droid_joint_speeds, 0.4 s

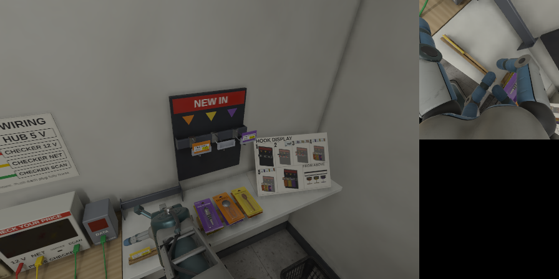R joints -77 49 -17 143 2 20 92, 421 315 148, 52 23 -83, 41 -91 0, 128, tips 0 -126 136, 34 0 157, 0 21 125, 6 0 145. Torso joints 580. Base. Camera 30 165 728, 87 1 -50, 1 -100 0

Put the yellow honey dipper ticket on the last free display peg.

[-0.75, 0.20, 0.76, -0.29, 0.29, -0.39, 0.43, 0.20, 0.000, 0.000, 0.000, 0.000, 0.000, 0.000, 0.000, 0.000, 0.000, 0.000, 0.000, 0.000, 0.002, 0.000, 0.000, 0.000]
